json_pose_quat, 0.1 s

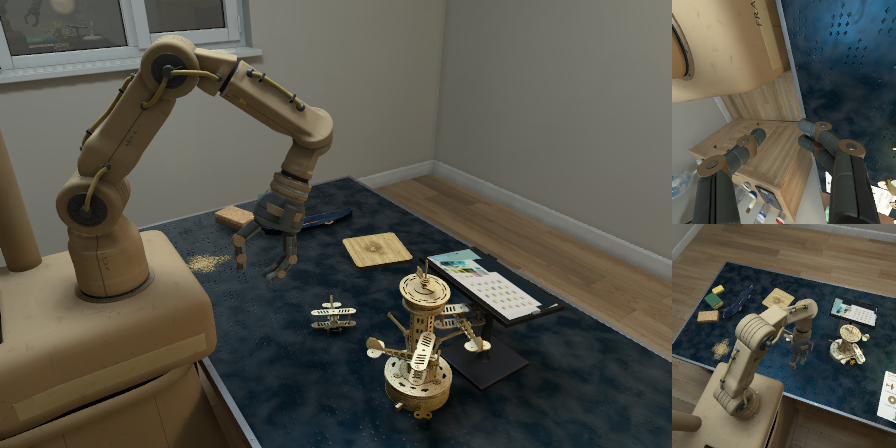R 249 -137 969, -49 -3 -87, 86 -22 -47, 32, tips 0 -26 121, 10 21 122, -10 21 122. Camera -6 -786 1399, 47 76 -46, 85 -53 -1
{"arm": {"position": [0.249, -0.137, 0.969], "rotation": [0.144, -0.753, -0.608, 0.206], "gripper": 0.032, "thumb": [0.000, -0.026, 0.121], "index": [0.010, 0.021, 0.122], "middle": [-0.010, 0.021, 0.122]}}

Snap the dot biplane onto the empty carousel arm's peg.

{"arm": {"position": [0.283, -0.119, 0.942], "rotation": [0.057, -0.654, -0.706, 0.266], "gripper": 0.023, "thumb": [0.000, -0.015, 0.119], "index": [0.010, 0.015, 0.121], "middle": [-0.010, 0.015, 0.121]}}
